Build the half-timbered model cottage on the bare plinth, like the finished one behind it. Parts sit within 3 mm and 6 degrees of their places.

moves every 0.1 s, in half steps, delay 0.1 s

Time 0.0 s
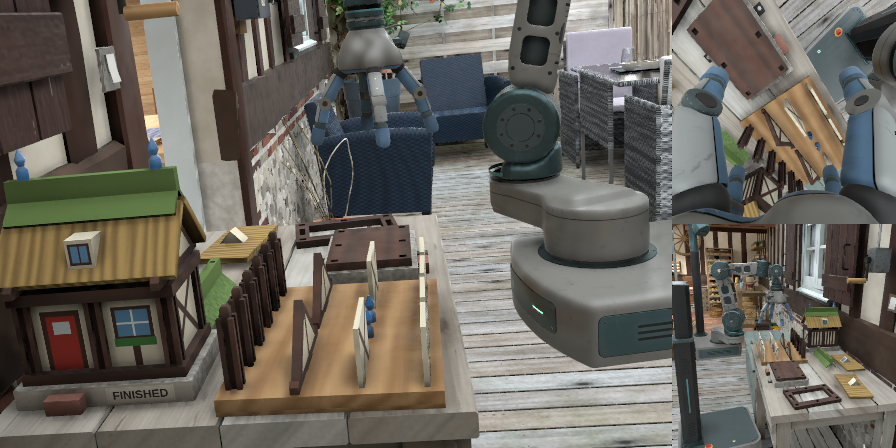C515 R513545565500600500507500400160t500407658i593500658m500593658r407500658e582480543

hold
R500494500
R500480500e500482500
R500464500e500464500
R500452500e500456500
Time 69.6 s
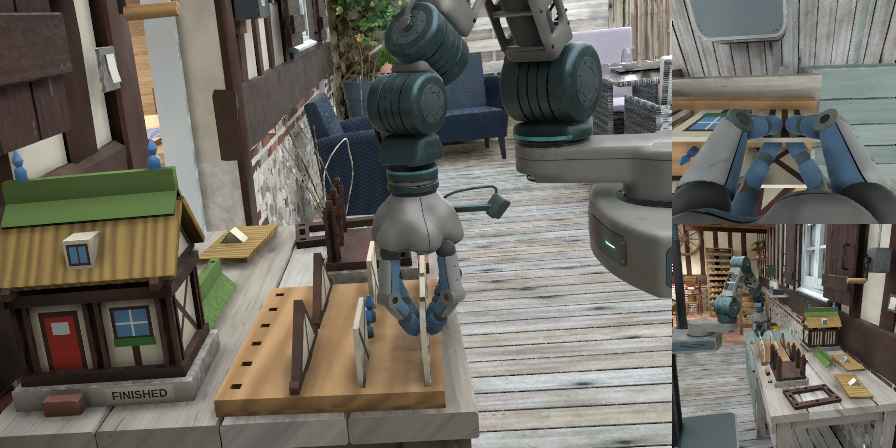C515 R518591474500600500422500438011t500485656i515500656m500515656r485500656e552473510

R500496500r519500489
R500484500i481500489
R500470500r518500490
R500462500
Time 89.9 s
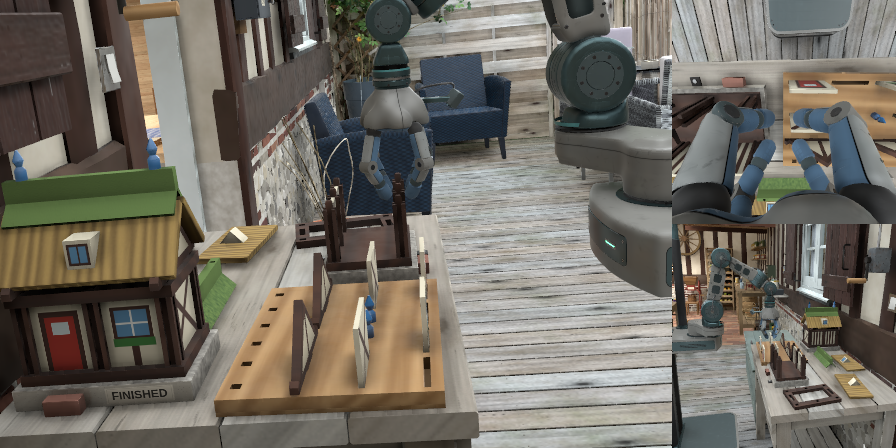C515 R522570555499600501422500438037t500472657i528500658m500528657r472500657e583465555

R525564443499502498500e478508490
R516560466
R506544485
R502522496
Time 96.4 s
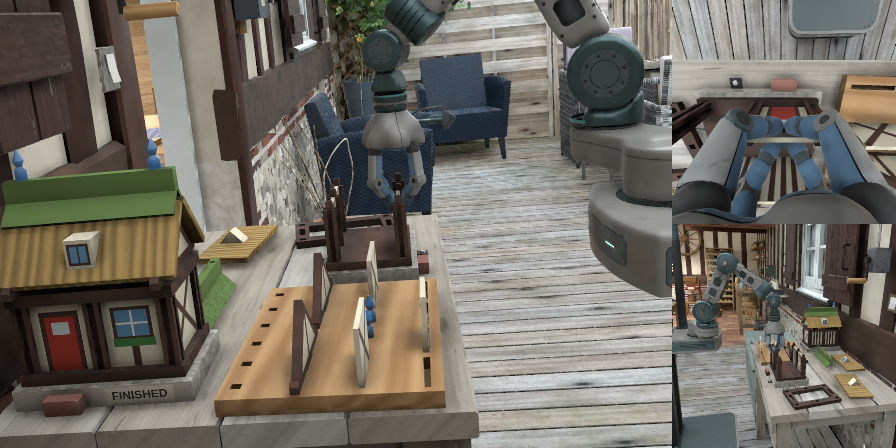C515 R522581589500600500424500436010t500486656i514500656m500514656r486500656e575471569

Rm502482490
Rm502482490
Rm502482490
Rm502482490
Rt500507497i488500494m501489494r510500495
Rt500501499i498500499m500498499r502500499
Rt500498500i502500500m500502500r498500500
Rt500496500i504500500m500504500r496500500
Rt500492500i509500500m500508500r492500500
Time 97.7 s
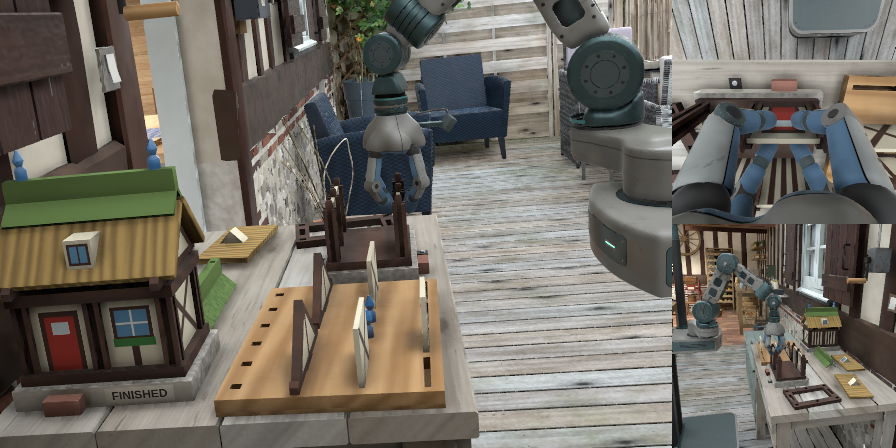C515 R522582589500600500424500436033t500474657i526500657m500526657r474500657e575471569

R500480500
R500462494
R500444484
R500440466t500497500i502500500m500503500r497500500
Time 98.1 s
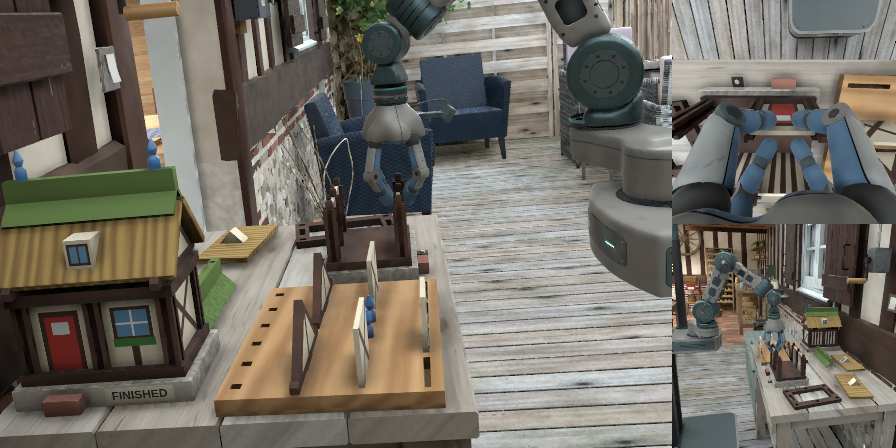C515 R522574588500600500424500436032t500474657i526500658m500526657r474500657e579469567

R498454439
R497476416i502500500
R499496402
R498506398500502500500
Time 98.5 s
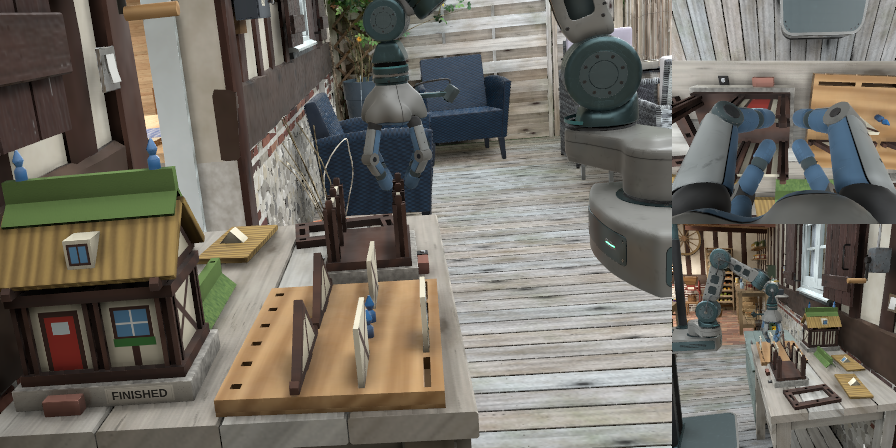C515 R522568571499600501424500436038t500472657i528500658m500528657r472500657e583466560

R498512398
R496514396
R498514395
R499512396
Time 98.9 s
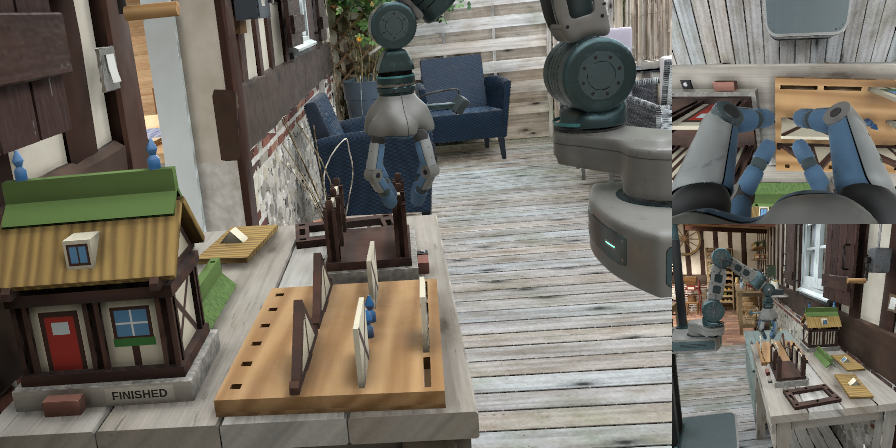C515 R521571549499600501423500436038t500472657i528500658m500529657r471500657e581465553

R498512398e479504475
R498514398497502500500
R498514398
R496514396
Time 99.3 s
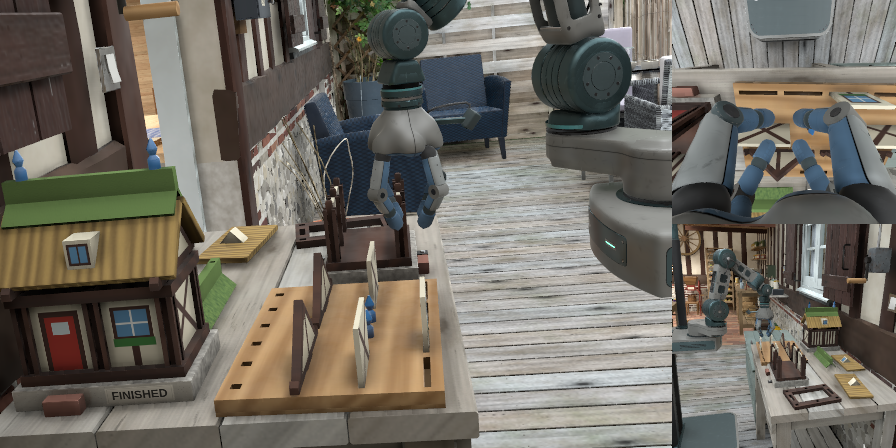C515 R521574527499600500422500437038t500472657i528500658m500529657r471500657e576466547

R498514395500500500500
R499516399
R497522403
R497530419498500501500
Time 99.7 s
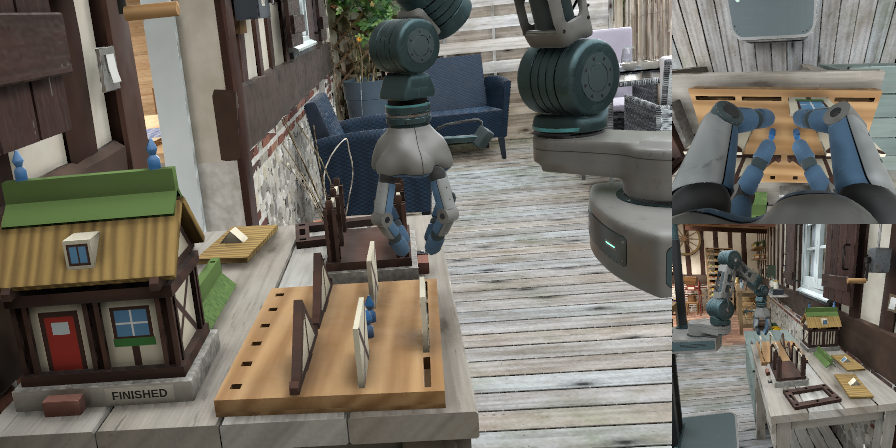C515 R521577505500600501422500437038t500472657i528500658m500529657r471500657e568467536

R499532449
R500526479
R500514494
hold
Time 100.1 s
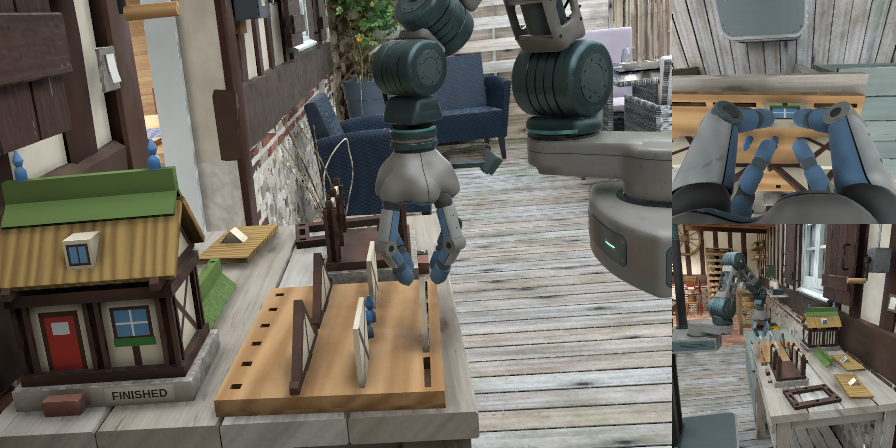C515 R521583498499600501422500437038t500472657i528500658m500529657r471500657e563469530

hold
hold
hold
R497516500500502500500
R496530501499502498500
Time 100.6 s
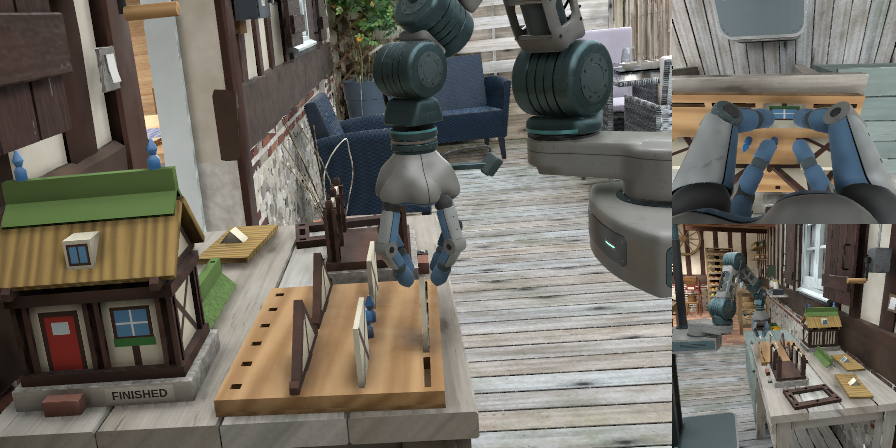C515 R521584498499600500422499438038t500472657i528500658m500529657r471500657e563469530

R497536500
R498532501
R500520500
hold
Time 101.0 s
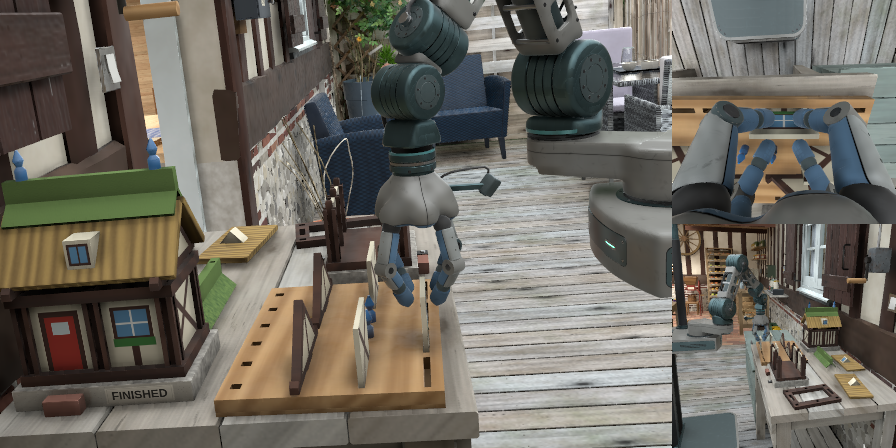C515 R520591498500600500422500438038t500472657i528500658m500529657r471500657e559471527

hold
Rt500505500i494500500m500494500r505500500
Rt500511500i487500500m500488500r511500500
Rt500511500m500488500r511500500
Rt500511500i488500500m500488500r511500500
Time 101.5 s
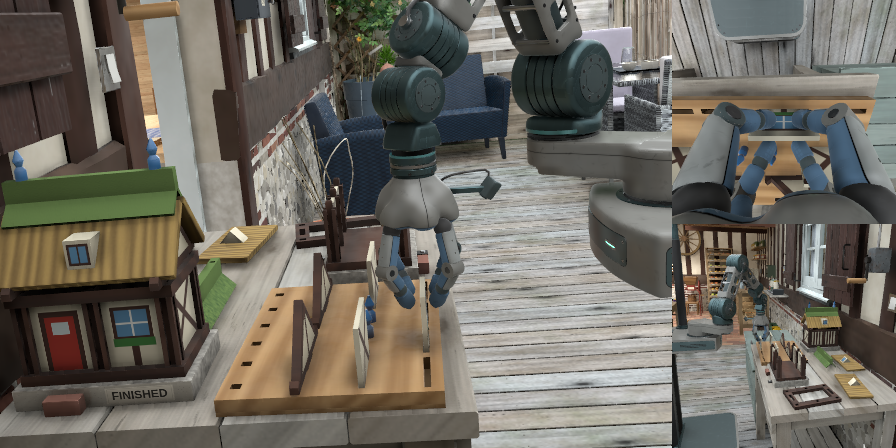C515 R520591498500600500422500438025t500478657i521500658m500522658r477500657e559471527

Rt500504500i494500499m500495500r505500500
Rt500505500i499500499m500500499r505500500
Rt500504497i491500495m500491495r507500496
Rt500509494i482500490m500482490r515500491
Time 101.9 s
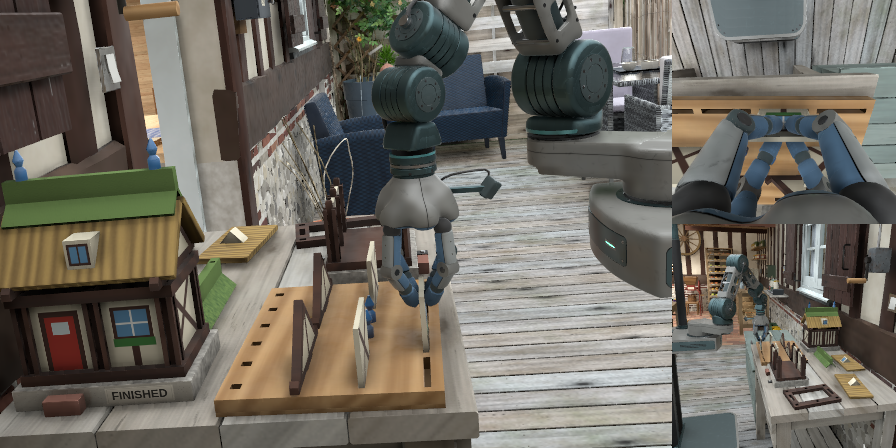C515 R520590498500600500422500438013t500485658i516500658m500517658r483500658e559471527

R500498500t500513491i476500486m500476486r522500486
R500484500t500513493m500478487r520500488
R500468500t500512494
R500462500i479500487
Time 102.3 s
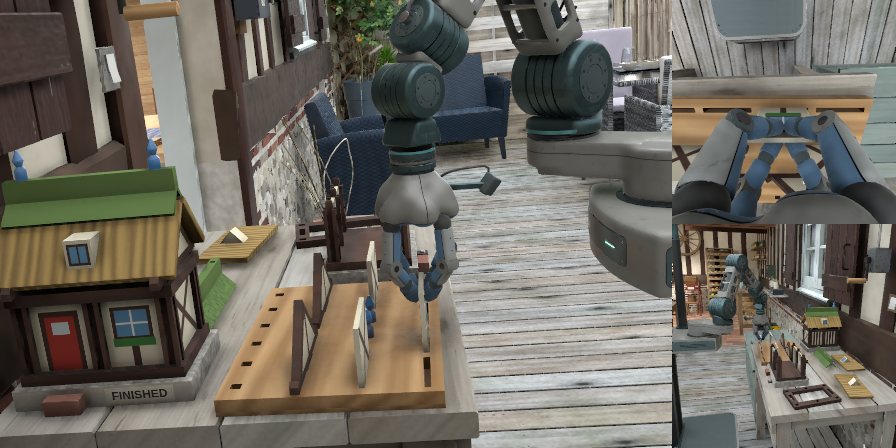C515 R520587498500600500422499438010t500486656i514500657m500515657r485500656e561470528

R500464500
R500478500
hold
hold
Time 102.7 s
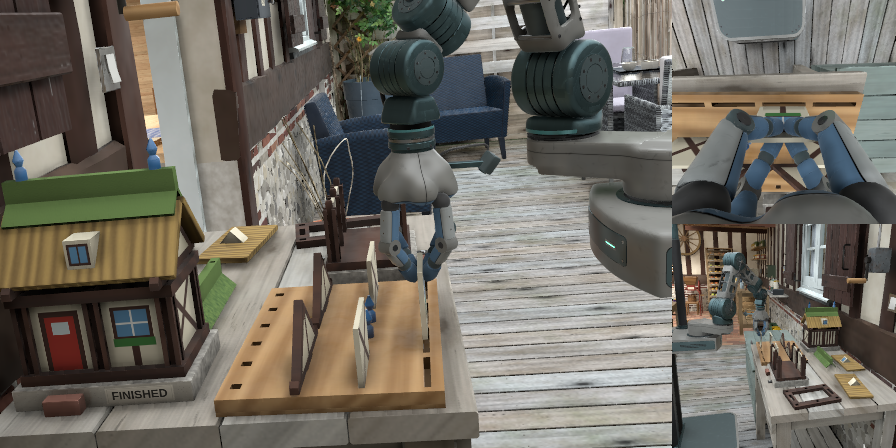C515 R520582498500600500422500438010t500486656i514500657m500515657r485500656e563469530

R500500500
R500496500
R500480503
R501462510
R503440534
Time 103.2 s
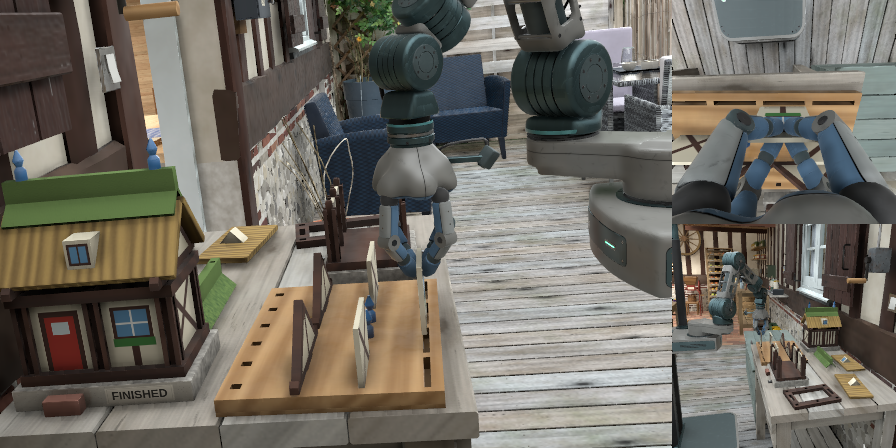C515 R520578498500600500422499438010t500486656i514500657m500515657r485500656e566468532

R503426560
R504432583
R504446596
R505456603
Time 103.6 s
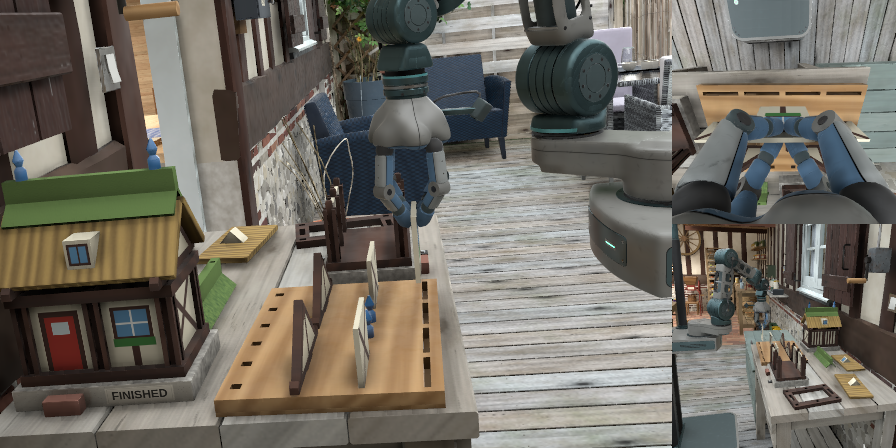C515 R521564515499600499422499438010t500486656i514500657m500515657r485500656e578465544

R505460605
R506464607502498499500
R505466608
R505468608
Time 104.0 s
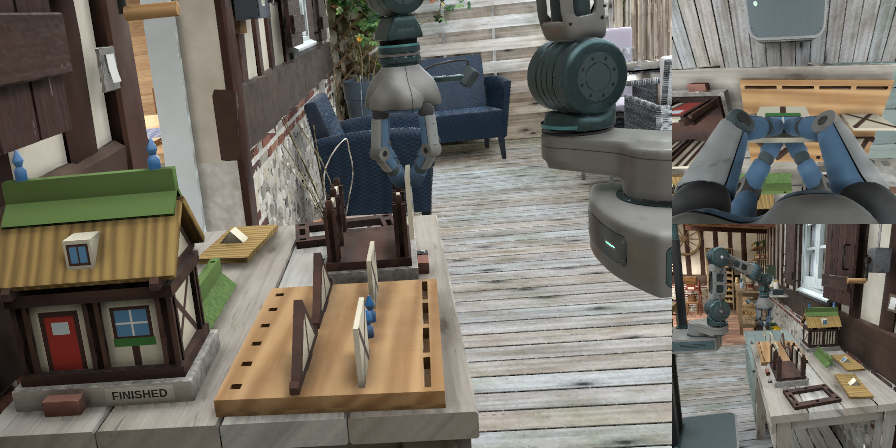C515 R522556538500600499422499437010t500486656i514500657m500515657r485500656e588464552

R505472608500500500500
R505476608e519502526
R503478610500498500500
R506480610
